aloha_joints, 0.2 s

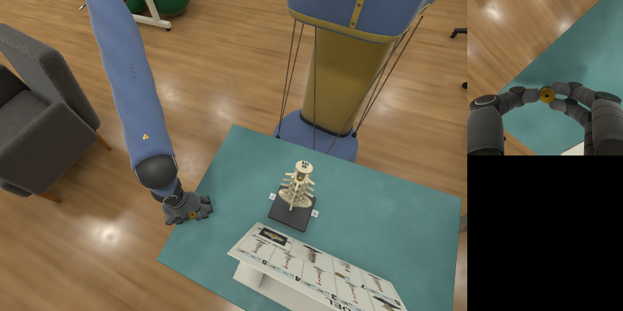R joints 91 18 -124 76 -57 8 5, 871 -114 38, 0 0 -100, -82 57 0, 15, tips 0 -19 157, 15 20 160, -15 18 159. Torso joints 753. Base. Camera 927 216 871, -34 -36 -87, -57 81 -11
[1.584, 0.315, -2.169, 1.327, -0.989, 0.141, 0.087, 0.10, 0.000, -0.019, 0.157, 0.015, 0.020, 0.160, -0.015, 0.018, 0.159, 0.753, 0.000, 0.000, 0.000]

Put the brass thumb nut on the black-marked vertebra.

[1.597, 0.317, -2.161, 1.330, -1.010, 0.158, 0.093, 0.00, 0.000, -0.014, 0.155, 0.015, 0.013, 0.157, -0.015, 0.013, 0.157, 0.753, 0.000, 0.000, 0.000]
